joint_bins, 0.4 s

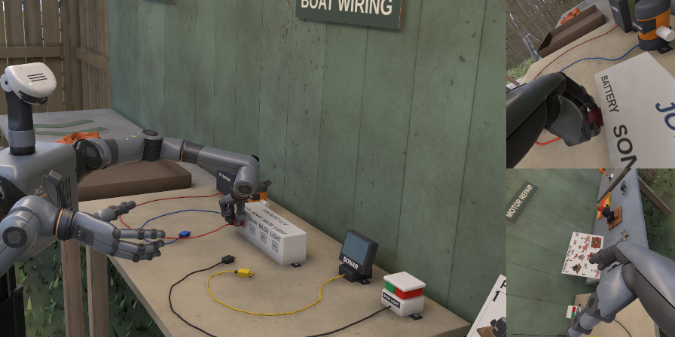R joints -4 46 36 133 -110 60 -77, 485 -259 386, 60 80 -1, 76 -57 -32, 96, tips 17 -13 122, 29 106 123, 6 107 125, -18 107 121. L joints 36 84 -45 68 -122 103 -43, 434 631 61, 6 16 -99, 81 -59 -5, 16, tips 15 -33 123, 25 -69 126, 6 -63 126, -14 -43 56. Torso joints 778. Base. Camera 987 -1387 858, -23 93 -28, 97 25 3

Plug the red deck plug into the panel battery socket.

124 125 134 131 132 129 125 255 128 128 128 128 128 128 128 128 128 128 128 128 108 149 132 158 145 123 143 3 128 128 128 128 128 128 128 128 128 128 128 128 128 129 128 127
